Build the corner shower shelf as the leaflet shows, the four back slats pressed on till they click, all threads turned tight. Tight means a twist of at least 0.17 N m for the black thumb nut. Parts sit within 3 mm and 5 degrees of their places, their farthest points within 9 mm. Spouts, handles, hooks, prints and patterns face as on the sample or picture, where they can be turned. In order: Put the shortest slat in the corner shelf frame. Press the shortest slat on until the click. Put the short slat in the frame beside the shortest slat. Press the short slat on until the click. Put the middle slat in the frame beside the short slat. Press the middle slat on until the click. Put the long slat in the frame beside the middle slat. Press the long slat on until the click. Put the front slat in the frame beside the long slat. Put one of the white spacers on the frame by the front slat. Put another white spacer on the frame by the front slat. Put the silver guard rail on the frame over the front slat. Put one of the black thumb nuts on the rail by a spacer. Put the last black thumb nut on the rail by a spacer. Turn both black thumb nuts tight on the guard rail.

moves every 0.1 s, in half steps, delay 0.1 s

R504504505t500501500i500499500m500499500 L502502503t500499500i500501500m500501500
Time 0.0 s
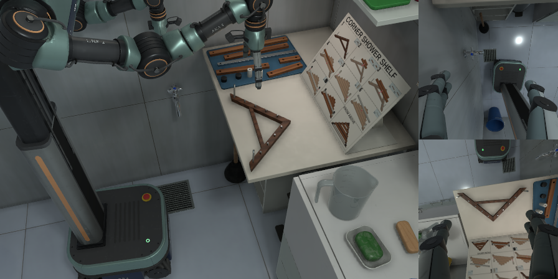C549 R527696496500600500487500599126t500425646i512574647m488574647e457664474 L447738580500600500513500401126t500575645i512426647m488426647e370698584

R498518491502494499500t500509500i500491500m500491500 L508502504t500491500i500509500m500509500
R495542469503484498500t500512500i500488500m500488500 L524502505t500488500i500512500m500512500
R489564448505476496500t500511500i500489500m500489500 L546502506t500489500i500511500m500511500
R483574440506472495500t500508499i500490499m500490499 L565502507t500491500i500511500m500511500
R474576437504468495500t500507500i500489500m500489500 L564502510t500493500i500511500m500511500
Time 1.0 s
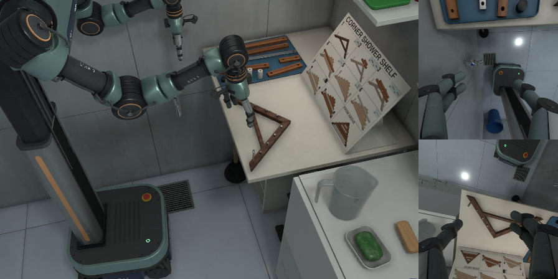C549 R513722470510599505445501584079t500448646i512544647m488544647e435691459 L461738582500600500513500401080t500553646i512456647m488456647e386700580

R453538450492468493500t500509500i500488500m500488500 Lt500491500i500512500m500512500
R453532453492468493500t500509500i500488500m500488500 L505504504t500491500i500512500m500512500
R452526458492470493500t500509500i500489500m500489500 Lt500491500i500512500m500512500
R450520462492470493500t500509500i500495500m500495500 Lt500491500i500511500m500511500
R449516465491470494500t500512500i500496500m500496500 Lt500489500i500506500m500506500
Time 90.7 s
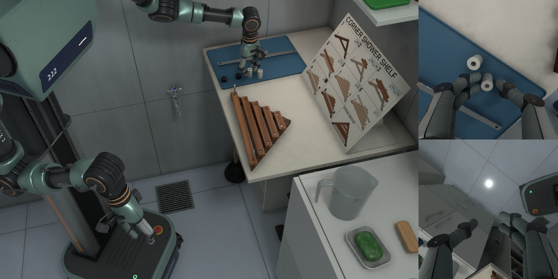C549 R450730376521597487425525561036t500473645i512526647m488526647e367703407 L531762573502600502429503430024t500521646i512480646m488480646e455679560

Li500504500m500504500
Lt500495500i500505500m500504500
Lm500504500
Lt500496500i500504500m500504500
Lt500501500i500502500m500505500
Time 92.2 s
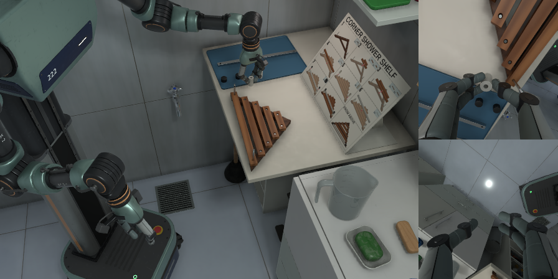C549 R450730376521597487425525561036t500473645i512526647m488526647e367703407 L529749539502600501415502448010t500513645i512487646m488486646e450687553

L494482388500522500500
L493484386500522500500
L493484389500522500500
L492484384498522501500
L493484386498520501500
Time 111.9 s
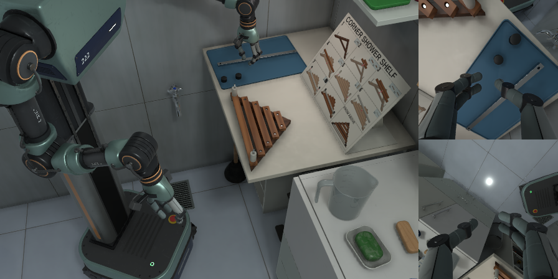C549 R467730390521597487425525561036t500473645i512526647m488526647e384703421 L530748576502600498429503571021t500520646i512482647m488481647e454670594

L522508553500538500500
L522508553503538500500
L523510555503538500500
L523512555502538499500
L526520558502538499500
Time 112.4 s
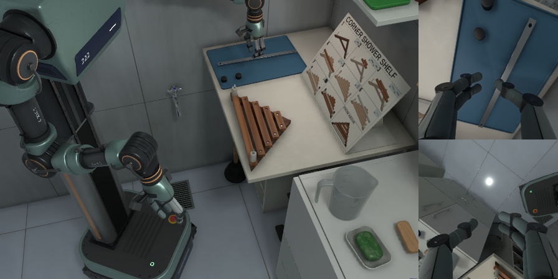C549 R467730390521597487425525561036t500473645i512526647m488526647e384703421 L537752591500600498457502590021t500520646i512482647m488481647e461671591

L522530553502536499500
L512536533502526499500
L504534512502514499500
L498522501503506500500
L497506500
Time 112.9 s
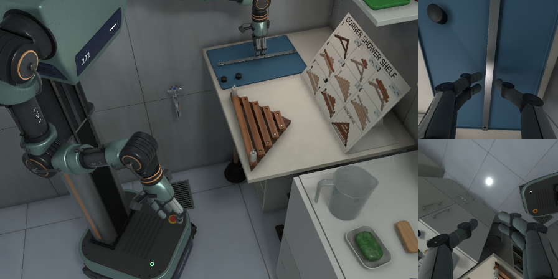C549 R467730390521597487425525561036t500473645i512526647m488526647e384703421 L541760600500600498479502598021t500520646i512482647m488481647e468674583

hold
hold
hold
L500510500
L500522500
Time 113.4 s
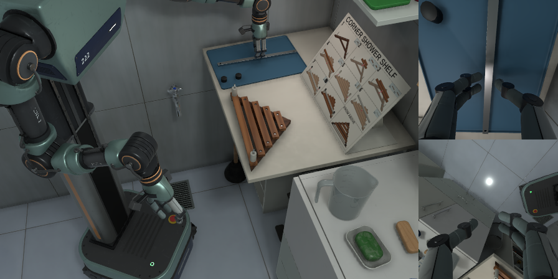C549 R467730390521597487425525561036t500473645i512526647m488526647e384703421 L541761600500600499480501598021t500520646i512482647m488481647e469675582

L499522498
L499514498
L497506500
L496502498
hold
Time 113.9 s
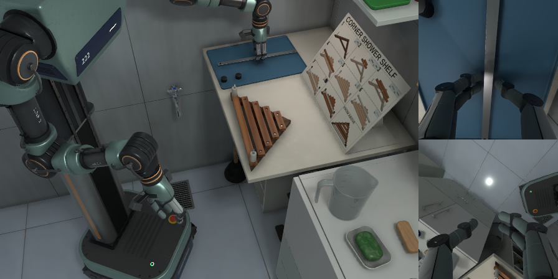C549 R467730390521597487425525561036t500473645i512526647m488526647e384703421 L541766601500600499480501598021t500520646i512482647m488481647e471676579

hold
L499498498
hold
hold
Lt500496500i500504500m500505500
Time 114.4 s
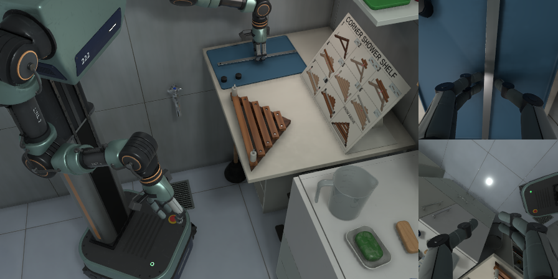C549 R467730390521597487425525561036t500473645i512526647m488526647e384703421 L541766600500600499480501598021t500520646i512482647m488481647e471676579

L497500500t500495500i500505500m500506500
Lt500495500i500505500
Lt500495500i500505500m500506500
Lt500499499i500501499m500502499
Lt500494498i500504498m500505498
L496500498t500489495i500508496m500508496
L496494498t500486494i500510496m500510496
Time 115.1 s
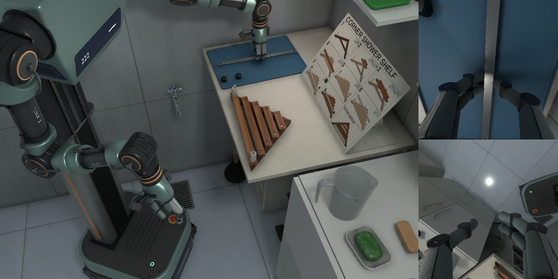C549 R467730390521597487425525561036t500473645i512526647m488526647e384703421 L541766601500600499480501598013t500516646i512486646m488486647e471676579

L497476492499496498500
L500456483499490498500
L498446457500478500500t500488495m500510496
L499446434500468500500
L499450421500464500500
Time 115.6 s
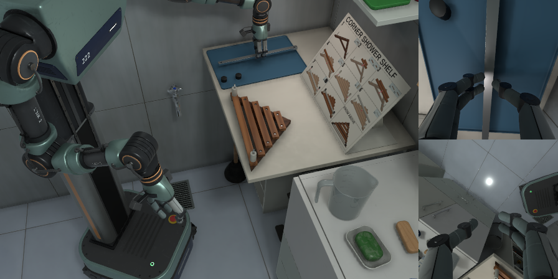C549 R467730390521597487425525561036t500473645i512526647m488526647e384703421 L541758594500600499468501595011t500515645i512486646m488487647e465675584

L500456423500464500500
L501460424500462500500
L501460424500462500500
L500460423498462501500
L499460421498462501500
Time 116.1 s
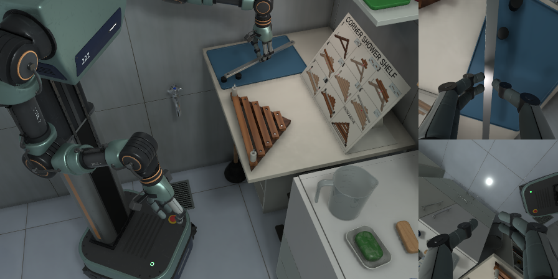C549 R467730390521597487425525561036t500473645i512526647m488526647e384703421 L542747574501600500439501579011t500515645i512486646m488487646e463678583

L501458420500464500500
L501456417499466498500
L502464432499474498500
L499474451500484500500
L498484474
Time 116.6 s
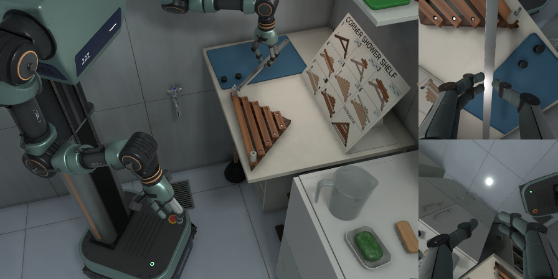C549 R467730390521597487425525561036t500473645i512526647m488526647e384703421 L543738555501600500419501559011t500515645i512486646m488487646e465683575

hold
hold
hold
B499500500
B492495500
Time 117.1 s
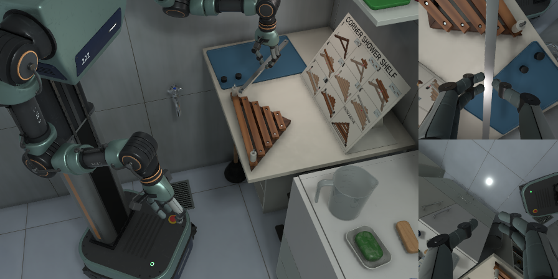C549 R467730390521597487425525561036t500473645i512526647m488526647e384703422 L543737553501600499418501557011t500515645i512486646m488487646e466683574

B480487501
B466479501
B459475501
B458474501
B467478501
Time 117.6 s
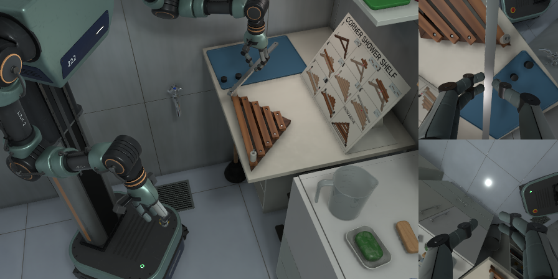C549 R450730387521597487425525561036t500473645i512526647m488526647e364703417 L526737550501600499418501557011t500515645i512486646m488487646e446683571

B480487500
hold
hold
hold
hold
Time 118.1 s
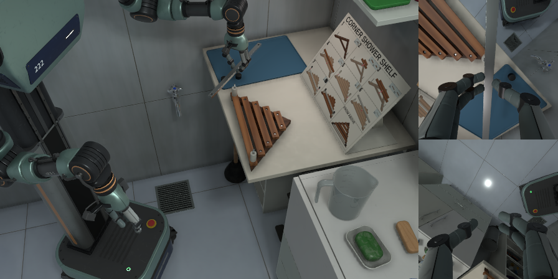C549 R443730385521597487425525561036t500473645i512526647m488526647e360703416 L519737548501600500418501557011t500515645i512486646m488487646e441683569

hold
hold
hold
hold
hold
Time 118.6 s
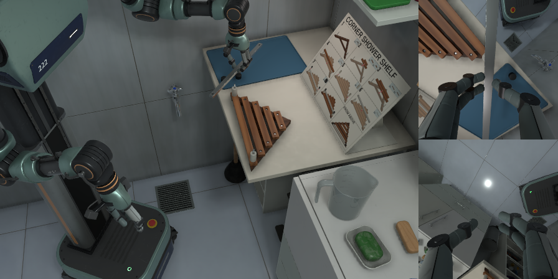C549 R441730385522597487425525561036t500473645i512526647m488526647e360703416 L517736548502600500418502557011t500515645i512486646m488487646e440683569

hold
L497500480500494500500
L496500458500488500500
L498502437500478500500
L499504428500468500500
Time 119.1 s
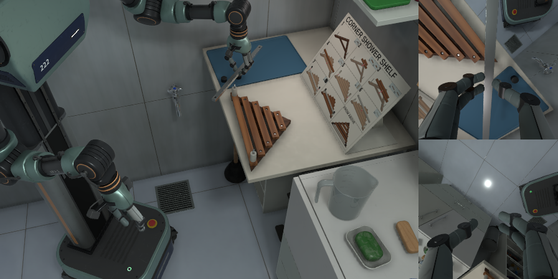C549 R442730385521597487425525561036t500473645i512526647m488526647e360703416 L518738542501600499415501552011t500515645i512486646m488487646e442687562

L503508426500464500500
L502508429500464500500
L501506430500464500500
L499504434499464498500
L499506431499464498500
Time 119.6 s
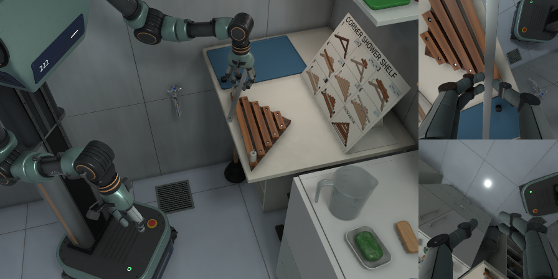C549 R442730385521597487425525561036t500473645i512526647m488526647e360703416 L519740524501600500402501522011t500515645i512486646m488487646e443693545

L501506430500464500500
L502506429500464500500
L503506426500466500500
L501506437500474500500
L500504453499484498500
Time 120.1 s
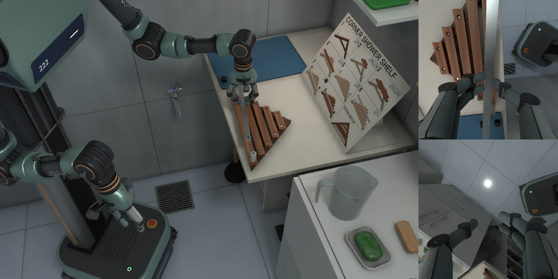C549 R442730385521597487425525561036t500473645i512526647m488526647e360703416 L520743505501600500401501490011t500515645i512486646m488487646e444694527

L498506477
L497508492500498500500
L497506500
L498502501
hold
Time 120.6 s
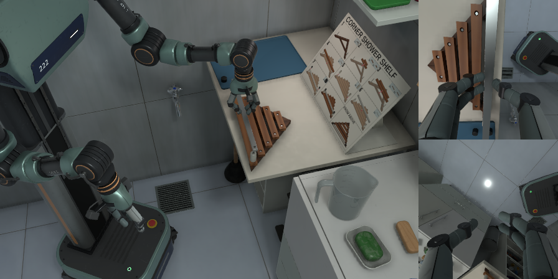C549 R442730385521597487425525561036t500473645i512526647m488526647e360703416 L520745500501600500401501485011t500515645i512486646m488487646e444694525

hold
hold
L497500502
L498502504499502498500
L497506502
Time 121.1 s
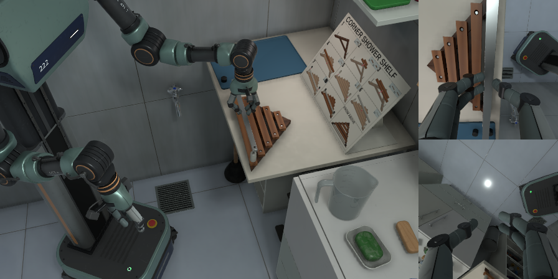C549 R442730385521597487425525561036t500473645i512526647m488526647e360703416 L520746500501600500401501485011t500515645i512486646m488487646e444694525

L498508501
L497508500
L497504500
L497504500
hold
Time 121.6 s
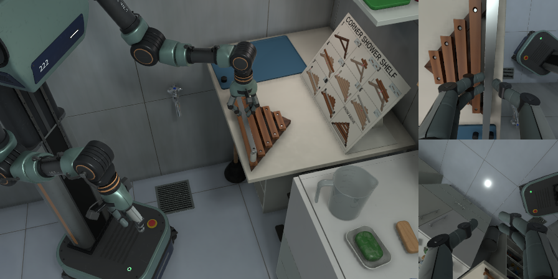C549 R442730385521597487425525561036t500473645i512526647m488526647e360703416 L520748501502600499401501486011t500515645i512486646m488487646e443694525

hold
hold
L497504500
L497508500
L497508500
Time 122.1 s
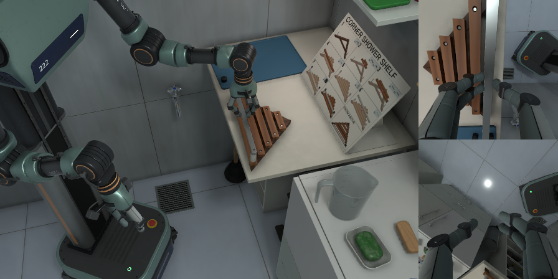C549 R442730385521597487425525561036t500473645i512526647m488526647e360703416 L520750500502600499401502486011t500515645i512486646m488487646e443694525

L498504501
L498502501
L498500501
hold
hold
L497500500t500491496i500507498m500507497
